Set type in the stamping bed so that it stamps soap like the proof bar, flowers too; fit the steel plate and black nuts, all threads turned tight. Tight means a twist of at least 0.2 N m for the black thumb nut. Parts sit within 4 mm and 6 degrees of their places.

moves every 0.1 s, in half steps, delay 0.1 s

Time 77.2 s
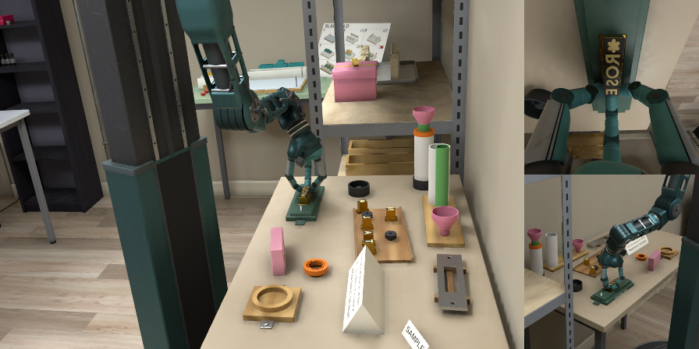C521 R518651602500599511425492566010t500480652i517510652m498501649e480579547

R500502500501498498500i490491494
Ri490491495m503498498
R500502500500500500500i490491495
Ri490491495
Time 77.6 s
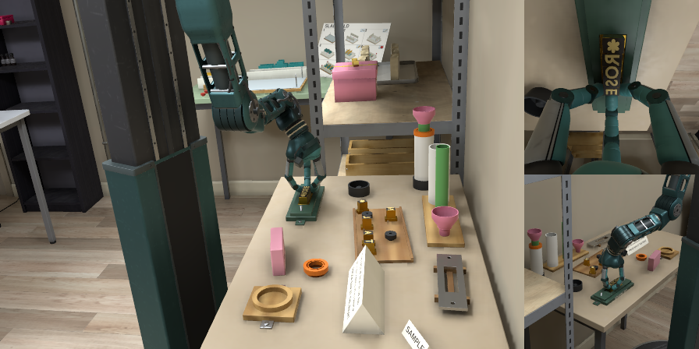C521 R518651602502599511425494566010t500480652i516510652m498501649e480579547

Rt500507497i492493496m502498498
Rt500503499i497497498m501499499
R500500500t500499500i501500500m499500500
Rt500499500m499501500
R500500500t500498500i501501500m498501500
R501492498t500498500i502501500m498501500
R501482498
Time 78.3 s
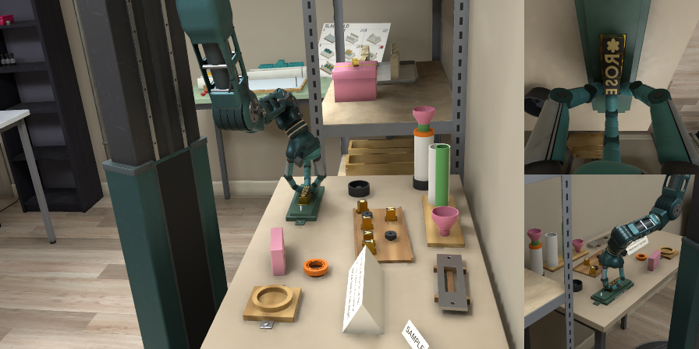C521 R518651602502599511425494566015t500478652i518511653m497502649e480579547

R506470492504504495500t500495500i505503500m491505502
R516462481510510489500t500496500m485509502
R533464458518520480500t500499500i502501500m485509502
R551472438524530474500m489506502
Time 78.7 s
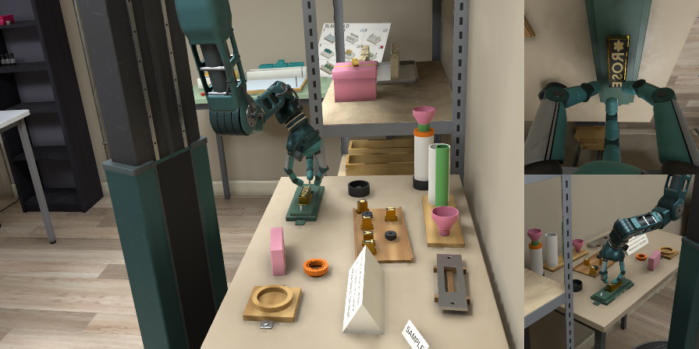C521 R521644599508598516428495570029t500474652i523513653m487508651e478580543

R567480423517540477500i499499500
R579488418502546486500
R584500425479546501500
R581512437462544520500
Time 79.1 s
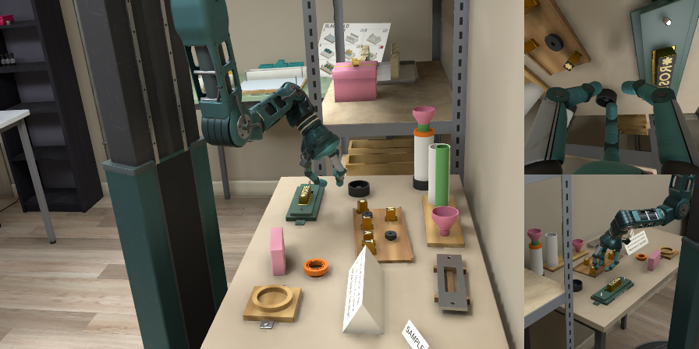C521 R537640582527595517452498588033t500475652i522513653m479512652e476582532

R567520452458536529500
R550524464460528528500
R531520473473518520500
R515514483486510511500
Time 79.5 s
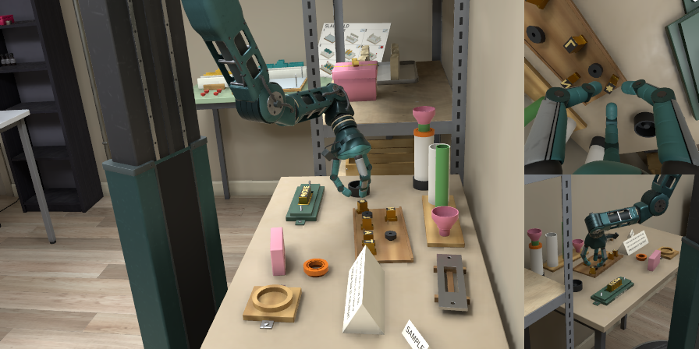C521 R550645571509598484474517595033t500475652i522513653m479512652e494575548

R504508491494504504500
R499502497
hold
hold
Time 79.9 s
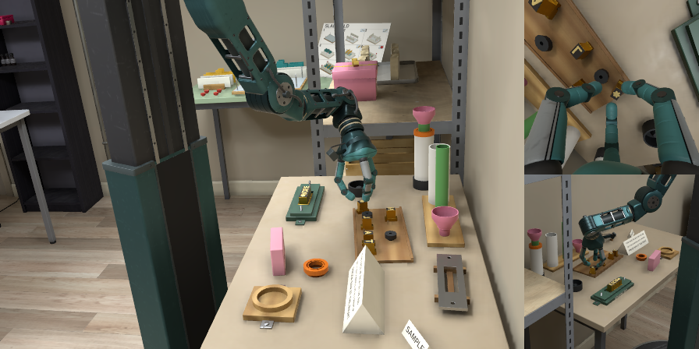C521 R550646569505598480476521595033t500475652i522513653m479512652e500572553

R503504499
R506510496
R507516494
R504520495500498500500
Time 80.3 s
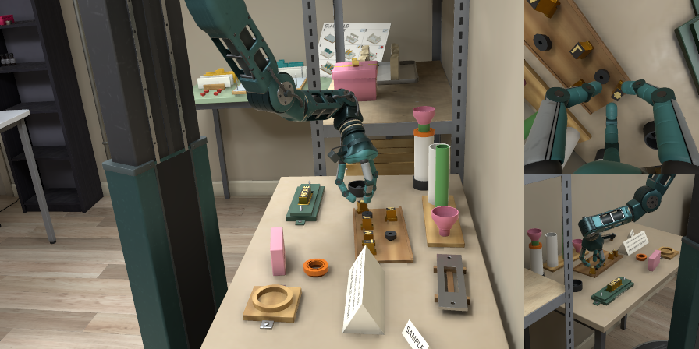C521 R551648569505598480476521595033t500475652i522513653m479512652e500571553

R503518499
R502514501500500500500t500503500i497498500m502499500
R500510500t500505500i495497500m504497500
Rt500505500
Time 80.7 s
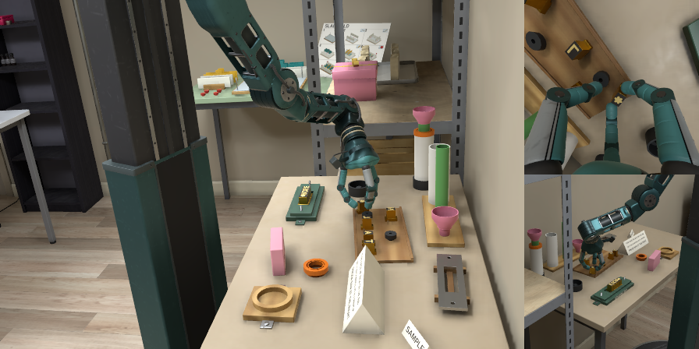C521 R552652568505598480475521595030t500477652i521512653m480512653e502570555

Rt500505500i495497500m505497500
R500500500t500505500i499500500m500500499
Rt500505500m500500499
Rt500505500i500500499
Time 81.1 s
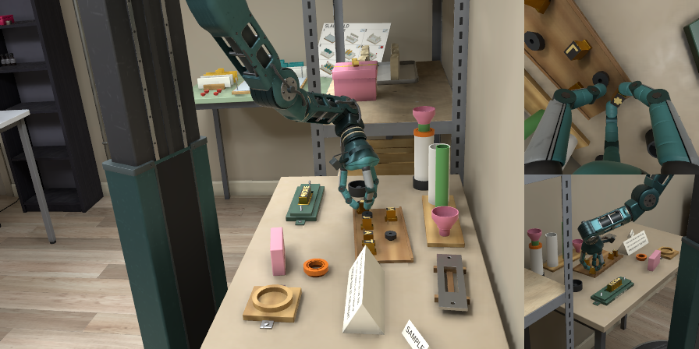C521 R552652568505598480475521595023t500483652i518510653m482511653e502570555

Rt500505500
Rt500505500
Rt500505500
Rt500505500
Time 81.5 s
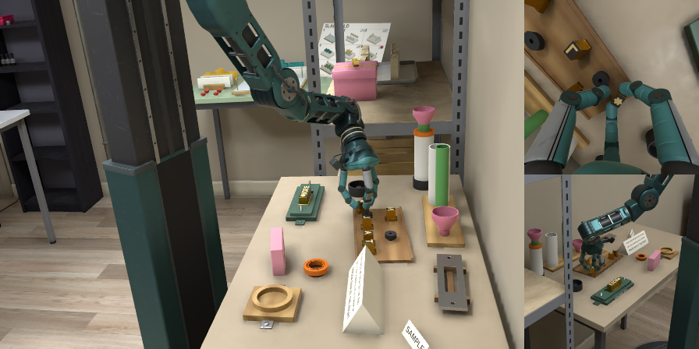C521 R552652568505598480475521595019t500489652i518511653m481511652e502570555

Rt500505500
Rt500501499i497498499m502499499
Rt500503497i493496497m506496497
Rt500505496i489494495m510494495
